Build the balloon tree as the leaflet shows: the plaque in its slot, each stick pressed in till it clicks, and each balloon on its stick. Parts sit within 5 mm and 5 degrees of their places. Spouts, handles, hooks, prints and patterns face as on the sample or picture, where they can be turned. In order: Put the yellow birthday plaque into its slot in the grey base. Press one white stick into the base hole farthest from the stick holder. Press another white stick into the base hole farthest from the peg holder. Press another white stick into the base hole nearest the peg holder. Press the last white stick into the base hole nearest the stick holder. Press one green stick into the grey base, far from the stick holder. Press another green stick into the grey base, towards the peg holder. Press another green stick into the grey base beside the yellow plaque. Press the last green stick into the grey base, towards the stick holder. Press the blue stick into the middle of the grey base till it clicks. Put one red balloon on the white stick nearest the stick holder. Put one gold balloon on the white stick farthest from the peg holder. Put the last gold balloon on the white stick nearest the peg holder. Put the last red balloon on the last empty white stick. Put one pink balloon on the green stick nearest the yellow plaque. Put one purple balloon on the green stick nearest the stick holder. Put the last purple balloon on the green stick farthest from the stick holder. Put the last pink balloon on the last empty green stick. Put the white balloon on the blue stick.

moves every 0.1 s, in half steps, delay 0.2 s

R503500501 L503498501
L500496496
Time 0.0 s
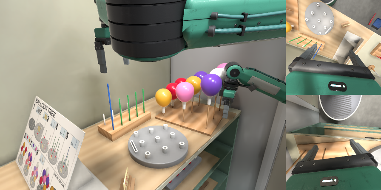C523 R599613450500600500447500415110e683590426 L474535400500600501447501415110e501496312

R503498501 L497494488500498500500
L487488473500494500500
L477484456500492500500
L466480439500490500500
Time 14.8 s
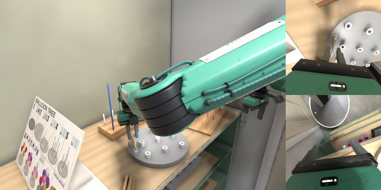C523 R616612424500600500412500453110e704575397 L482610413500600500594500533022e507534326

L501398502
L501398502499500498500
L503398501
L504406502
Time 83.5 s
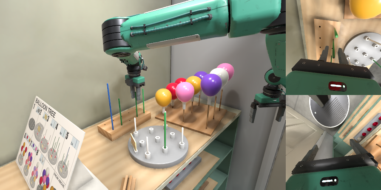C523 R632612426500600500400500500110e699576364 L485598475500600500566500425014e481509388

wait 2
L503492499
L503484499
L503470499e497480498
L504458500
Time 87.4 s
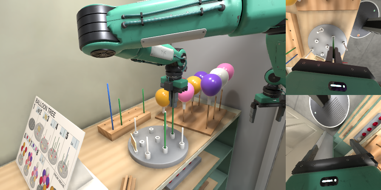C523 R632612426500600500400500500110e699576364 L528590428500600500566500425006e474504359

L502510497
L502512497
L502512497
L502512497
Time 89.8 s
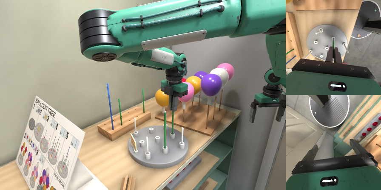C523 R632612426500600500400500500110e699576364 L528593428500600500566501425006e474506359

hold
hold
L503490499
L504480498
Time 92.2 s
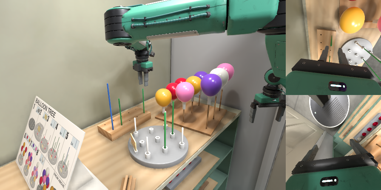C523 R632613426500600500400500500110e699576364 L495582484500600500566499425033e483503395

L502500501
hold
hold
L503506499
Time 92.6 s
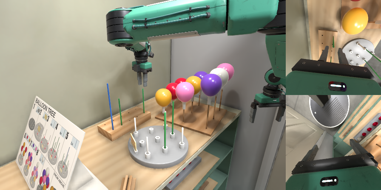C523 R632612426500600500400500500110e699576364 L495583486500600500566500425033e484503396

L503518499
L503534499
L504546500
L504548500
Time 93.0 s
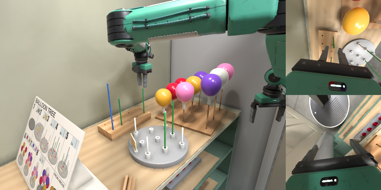C523 R632612426500600500400500500110e699576364 L495586486500600500566500425033e484505397

L503544499
L501532498
L504520498
hold
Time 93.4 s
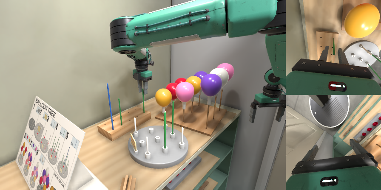C523 R632612426500600500400500500110e699576364 L495596486500600500566500425033e486511398

L503498499
L503498499500500500467
L503498499
hold
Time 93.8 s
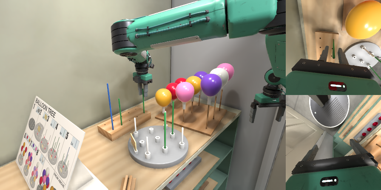C523 R632612426500600500400500500110e699576364 L495598486500600500566500425031e486511398

hold
hold
hold
L503490499
L503480499
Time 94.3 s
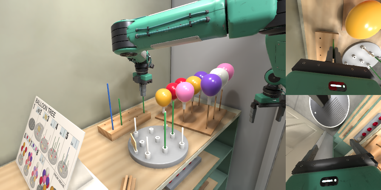C523 R632612426500600500400500500110e699576364 L495598486500600500566500425006e486511398

L503468499
L503456499
L502442497
L502434492
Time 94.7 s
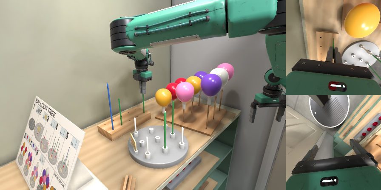C523 R632612426500600500400500500110e699576364 L495592486500600500566500425006e485508397

L503440479
L503454463e482470467
L501470443
L498484423
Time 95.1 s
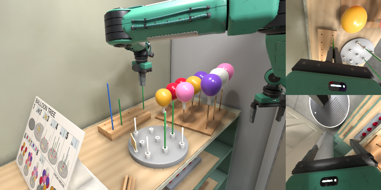C523 R632612426500600500400500500110e699576364 L495580481500600500566500425006e481502392

L499502405
L500508396
L500512392
L500512392
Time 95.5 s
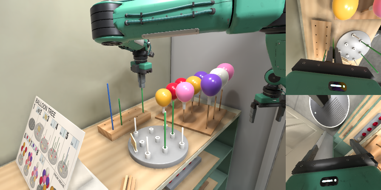C523 R632613426500600500400500500110e699576364 L494579462500600500566500425006e476500373

L500512392
L499512393
L500512396e502490409
L500512399
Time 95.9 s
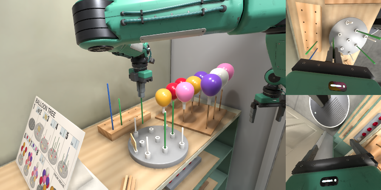C523 R632612426500600500400500500110e699576364 L493583438500600500566500425006e474500351

L500508415
L500506431
L501504454
L503502474
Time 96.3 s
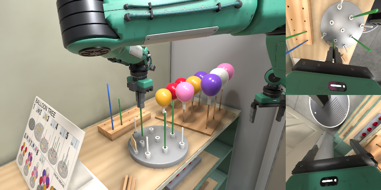C523 R632612426500600500400500500110e699576364 L492585419500600500566500425006e476498333

L502500488
hold
hold
hold
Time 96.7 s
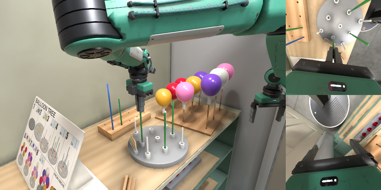C523 R632612426500600500400500500110e699576364 L492586415500600500566500425006e476498330

hold
L503500499
L500504500499500502500
L500508500
L502510501
L502510501
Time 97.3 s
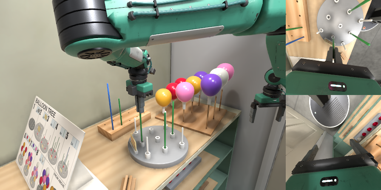C523 R632612426500600500400500500110e699576364 L492587415499600499566500425006e476498330

L503508499
L501508498
L502510497
L501510498
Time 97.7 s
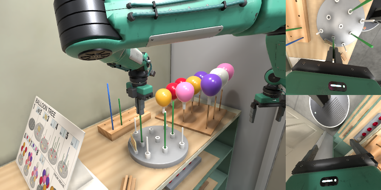C523 R632612426500600500400500500110e699576364 L492589416500600500566500425006e476499331

L503510499
L502512497
L502512497
L502512497
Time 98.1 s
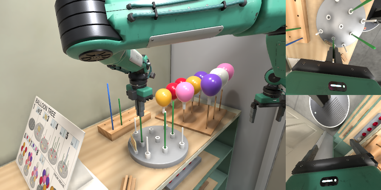C523 R632612426500600500400500500110e699576364 L492592416500600500566500425006e476500332

L502514497
L501518498
L501518498
L502520497
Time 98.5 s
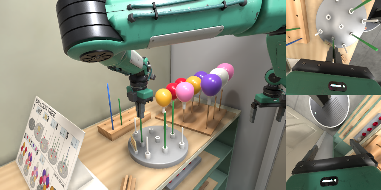C523 R632612426500600500400500500110e699576364 L492593416500600500566500425006e476500332

L501498498500500500500
hold
hold
hold
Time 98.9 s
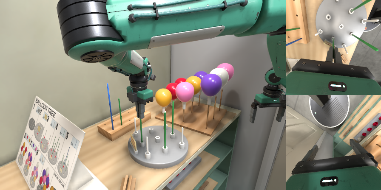C523 R631613426500600500400500500110e699577364 L491593416501600500566500425006e476500332

hold
hold
L502498497499500502500
L502496497
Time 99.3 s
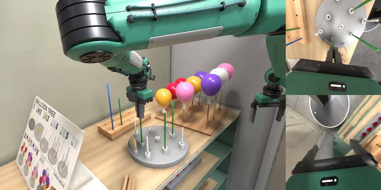C523 R632612426500600500400500500110e699576364 L492593416500600500566500425006e476500332

hold
hold
hold
L503496499497500501527
hold
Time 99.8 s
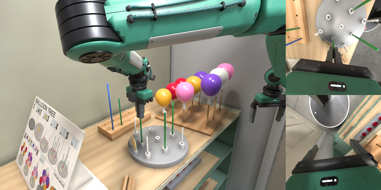C523 R632612426500600500400500500110e699576364 L492593416500600501566500425006e476500332

L503496499499500502500
hold
L503494499
L503486499
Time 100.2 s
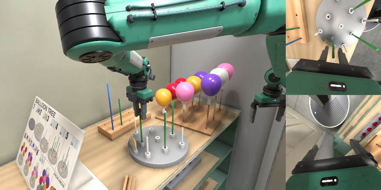C523 R632612426500600500400500500110e699576364 L492593415500600500566500425033e476500332

L503470499
L503456499
L501444503
L497436510499500502500
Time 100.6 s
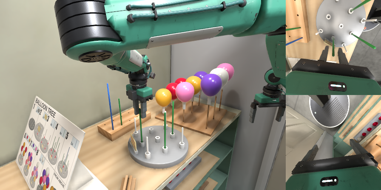C523 R632612426500600500400500500110e699576364 L491589416500600500566500425033e476499330

L489442524496500502500
L479454536494500506500
L466472552493500508500
L456490565492500509500e488492578
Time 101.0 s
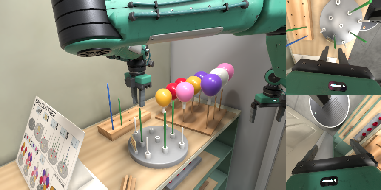C523 R632612426500600500400500500110e699576364 L489576419498600498566500425033e476497333

L451504573490500510500
L445510579490500513500
L446514578490500513500
L451518573491500511500
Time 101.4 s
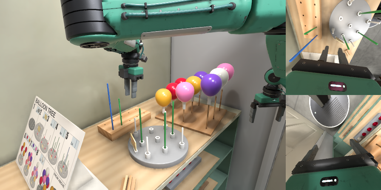C523 R632612426500600500400500500110e699576364 L479575434491599491566499425033e473497352

L457520563491500511500
L465520549494500510500
L477516535496502507500
L488512521
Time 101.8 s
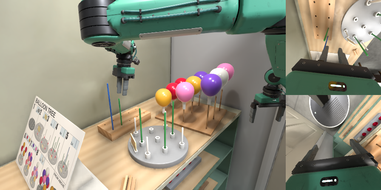C523 R632612426500600500400500500110e699576364 L468580450484597484567499425033e475499370

L494506510500500504500
L498502503
hold
hold
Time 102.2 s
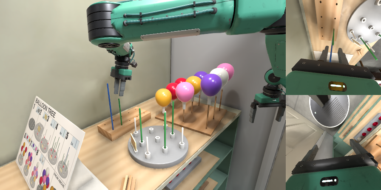C523 R632612426500600500400500500110e699576364 L465582454480597483566500425033e476500375

hold
hold
L503506499
L502518501
L500532500
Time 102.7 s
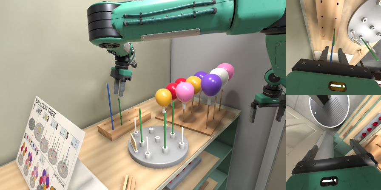C523 R632612426500600500400500500110e699576364 L464584454480597483566500425033e476501375

L500544500
L502550501e506518517
L503544499
L503530499500500500500
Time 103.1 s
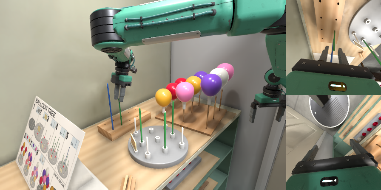C523 R632612426500600500400500500110e699576364 L464593455480597483566500425033e477505378

L503518499
L503506499
hold
L503498499
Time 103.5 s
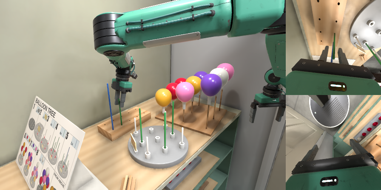C523 R632612426500600500400500500110e699576364 L464598455481597483566500425033e478507379

L503498499500500500467
hold
hold
hold
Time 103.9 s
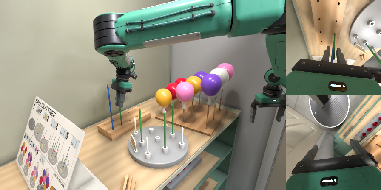C523 R632612426500600500400500500110e699576364 L464598454481597483566500425007e478507379

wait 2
L503490499
L503482499
L503470499
L504458500
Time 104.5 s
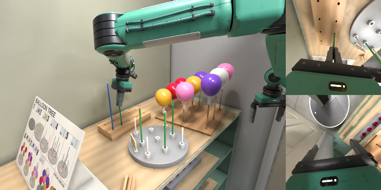C523 R632612426500600500400500500110e699576364 L464596454481597482566500425006e477506378

L505444499
L506438497
L517442494
L532454488
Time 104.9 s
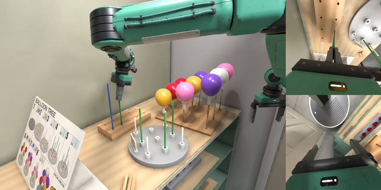C523 R632612426500600500400500500110e699576364 L464586454480597483566500425006e476501376

L548470481
L564486477501500498500
L579502471
L589512466
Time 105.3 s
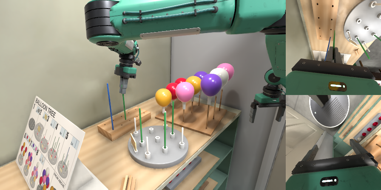C523 R632612426500600500400500500110e699576364 L476579450481597483566500425006e475499371

L592518465e499506490
L588518467501500498500e499502497
L576516472
L560512476
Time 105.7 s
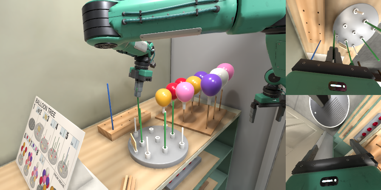C523 R632613426500600500400500500110e699576364 L493583443481597484566500425006e475500369

L539506483
L527504490
hold
L507498500
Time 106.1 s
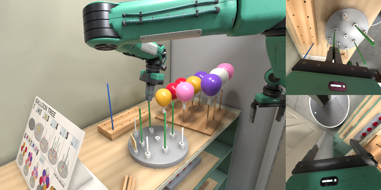C523 R632612426500600500400500500110e699577364 L502585439482597484566500425006e475501369

L505498499
hold
hold
hold
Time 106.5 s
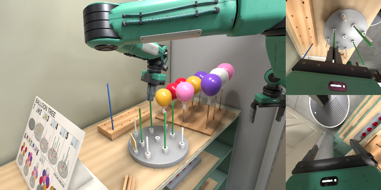C523 R632612426500600500400500500110e699577364 L503585439482597484566500425006e475501369

L503500499
L502504497499500502500
L502506497
L503508499
L503508499
L503508499
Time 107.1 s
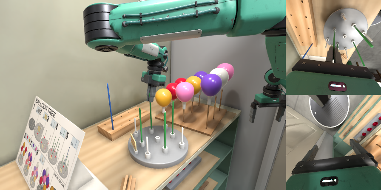C523 R632612426500600500400500500110e699577364 L502587439481597483566500425006e475502369

L503508499
L503508499
L504510498
L504510498
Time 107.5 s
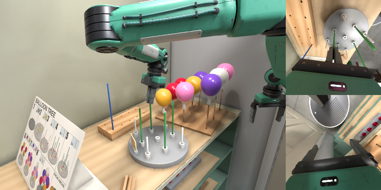C523 R632612426500600500400500500110e699577364 L502589439481597484566500425006e475503370

L504510498
L503510499
L503510499
L504510498
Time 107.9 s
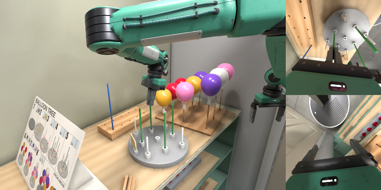C523 R632612426500600500400500500110e699577364 L502591439481597484566500425006e475504370

L504512498
L504514498
L504514498
L502518497
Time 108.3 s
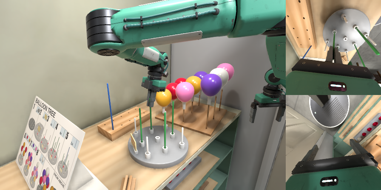C523 R632612426500600500400500500110e699577364 L503593439481597484566500425006e475505371

L500498500500500500500
L501498498
hold
L504498498500500500500
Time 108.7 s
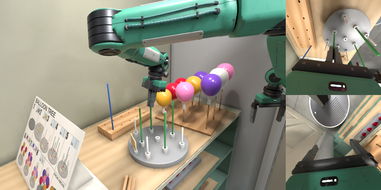C523 R632613426500600500400500500110e698577364 L503593439481597483566500425006e476505371

hold
hold
L504498498
L504496498
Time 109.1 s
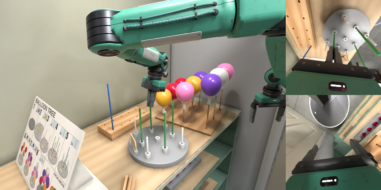C523 R632612426500600500400500500110e699577364 L503593439481597483566500425006e475505371

hold
hold
hold
L504496498498500499527
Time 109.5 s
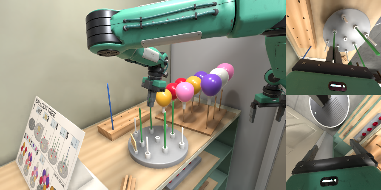C523 R632612426500600500400500500110e699577364 L503593439481597484566500425006e475505370

hold
L503496499
hold
L502494501
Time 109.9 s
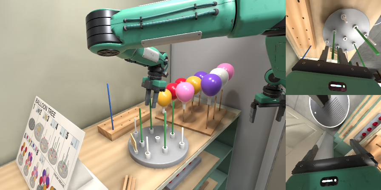C523 R632612426500600500400500500110e699577364 L503593439481597483566500425033e475505370

L503486499
L503470499
L503454499
L496442500503500499500
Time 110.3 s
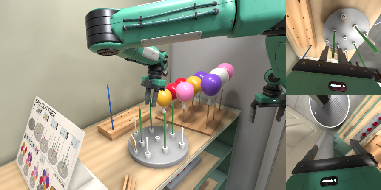C523 R632612426500600500400500500110e699577364 L503590439481597483566499425033e475504370

L483432502
L468430503502500497500
L453434505504500493500
L436442507507500492500
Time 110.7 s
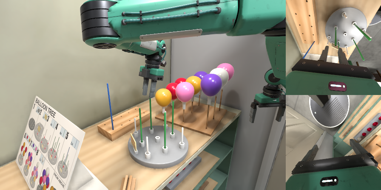C523 R632612426500600500400500500110e699577364 L498576440483597485566500425033e474498365

L422448508509500492500
L414454509509500492500e497482466
L412454509509500489500e500484472
L413462510509500489500e500490484
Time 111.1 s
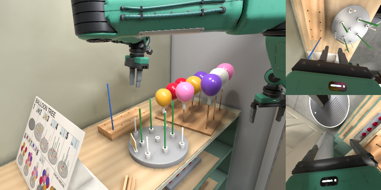C523 R632612426500600500400500500110e699577364 L481564441489599491566500425033e473494356

L416474510509500492500e500498493
L426484508508500493500e500500496
L439494506506500494500e500504504
L456498505505500496500e501502503
